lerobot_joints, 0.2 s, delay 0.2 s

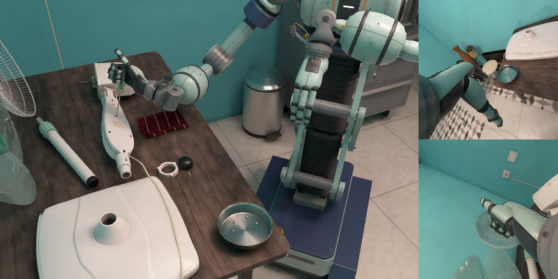R joints 11 35 1 85 106 74 4, 519 -652 265, 72 -61 33, -67 -73 12, 0, tips 68 94 79, 23 47 68, 5 47 67, -12 44 65. L joints 92 14 -81 107 57 -99 87, 517 -41 298, 0 0 -100, -100 0 0, 96, tips 15 12 123, 21 -106 124, 4 -106 125, -13 -107 122. Torso joints 391. Camera 1496 97 982, -71 -29 -64, -38 93 0
{"right_j1.pos": 11.4, "right_j2.pos": 34.5, "right_j3.pos": 1.4, "right_j4.pos": 85.5, "right_j5.pos": 105.6, "right_j6.pos": 74.3, "right_j7.pos": 3.8, "right_grip.pos": 0, "right_thumb_x.pos": 67.9, "right_thumb_y.pos": 94.1, "right_thumb_z.pos": 79.2, "right_index_x.pos": 22.5, "right_index_y.pos": 46.9, "right_index_z.pos": 68.0, "right_middle_x.pos": 5.2, "right_middle_y.pos": 46.7, "right_middle_z.pos": 67.4, "right_ring_x.pos": -11.9, "right_ring_y.pos": 44.3, "right_ring_z.pos": 64.6, "left_j1.pos": 92.2, "left_j2.pos": 14.4, "left_j3.pos": -80.9, "left_j4.pos": 106.7, "left_j5.pos": 56.5, "left_j6.pos": -98.6, "left_j7.pos": 87.0, "left_grip.pos": 100, "left_thumb_x.pos": 15.1, "left_thumb_y.pos": 12.0, "left_thumb_z.pos": 123.1, "left_index_x.pos": 21.1, "left_index_y.pos": -105.7, "left_index_z.pos": 124.2, "left_middle_x.pos": 4.0, "left_middle_y.pos": -106.2, "left_middle_z.pos": 125.3, "left_ring_x.pos": -12.5, "left_ring_y.pos": -106.9, "left_ring_z.pos": 121.6, "t1.pos": 391.3}

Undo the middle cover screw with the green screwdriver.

{"right_j1.pos": -3.7, "right_j2.pos": 45.5, "right_j3.pos": 1.9, "right_j4.pos": 93.6, "right_j5.pos": 109.3, "right_j6.pos": 57.0, "right_j7.pos": 14.0, "right_grip.pos": 0, "right_thumb_x.pos": 64.0, "right_thumb_y.pos": 96.0, "right_thumb_z.pos": 79.6, "right_index_x.pos": 22.5, "right_index_y.pos": 46.9, "right_index_z.pos": 62.0, "right_middle_x.pos": 5.2, "right_middle_y.pos": 47.8, "right_middle_z.pos": 60.5, "right_ring_x.pos": -11.8, "right_ring_y.pos": 45.0, "right_ring_z.pos": 59.3, "left_j1.pos": 92.1, "left_j2.pos": 14.3, "left_j3.pos": -81.0, "left_j4.pos": 106.5, "left_j5.pos": 56.4, "left_j6.pos": -98.5, "left_j7.pos": 86.9, "left_grip.pos": 100, "left_thumb_x.pos": 15.1, "left_thumb_y.pos": 12.0, "left_thumb_z.pos": 123.1, "left_index_x.pos": 21.1, "left_index_y.pos": -105.7, "left_index_z.pos": 124.2, "left_middle_x.pos": 4.0, "left_middle_y.pos": -106.2, "left_middle_z.pos": 125.3, "left_ring_x.pos": -12.5, "left_ring_y.pos": -106.9, "left_ring_z.pos": 121.6, "t1.pos": 391.9}
